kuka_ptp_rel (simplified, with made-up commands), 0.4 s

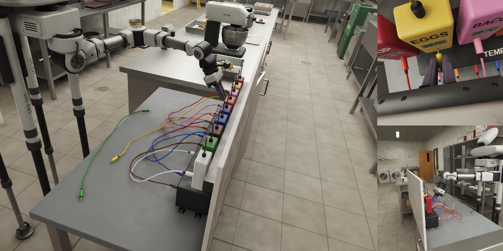R joints -73 95 87 93 97 62 -22, 850 236 165, 55 0 -84, -2 -100 -1, 10. Torso joints 667. Base. Camera 1002 -885 717, -22 81 -55, 95 31 9

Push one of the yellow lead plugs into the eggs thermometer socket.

PTP_REL {A1 2.29, A2 -0.22, A3 0.19, A4 -3.26, A5 -0.26, A6 -0.04, A7 1.14}
GRIP(0.0)
